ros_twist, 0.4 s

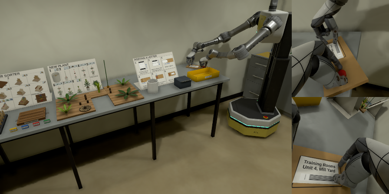R 781 19 785, 0 -1 -100, 67 75 -1, 11, tips 16 32 134, 16 71 135, 7 47 80, -11 44 72. L 632 61 787, -12 -35 -93, -96 28 1, 10, tips 16 -35 135, 16 -74 136, 7 -47 80, -11 -43 71. Base. Camera 708 2235 1530, 25 -85 -47, -97 -25 -5

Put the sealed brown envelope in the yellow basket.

right_twist: {linear: {x: 0.000, y: 0.000, z: 0.000}, angular: {x: 0.00, y: 0.00, z: 0.00}}
right_gripper: {position: 0.008}
right_thumb: {thumb_x: 0.000, thumb_y: 0.003, thumb_z: -0.001}
right_index: {index_x: -0.001, index_y: -0.010, index_z: 0.001}
right_middle: {middle_x: 0.000, middle_y: 0.000, middle_z: 0.000}
right_ring: {ring_x: 0.000, ring_y: 0.000, ring_z: 0.000}
left_twist: {linear: {x: -0.001, y: 0.001, z: 0.002}, angular: {x: 0.00, y: 0.00, z: 0.00}}
left_gripper: {position: 0.000}
left_thumb: {thumb_x: 0.004, thumb_y: -0.045, thumb_z: -0.019}
left_index: {index_x: 0.007, index_y: 0.049, index_z: -0.015}
left_middle: {middle_x: 0.000, middle_y: 0.000, middle_z: -0.010}
left_ring: {ring_x: 0.000, ring_y: -0.001, ring_z: -0.008}
cmd_vel: {linear: {x: 0.000, y: 0.000}, angular: {z: 0.000}}
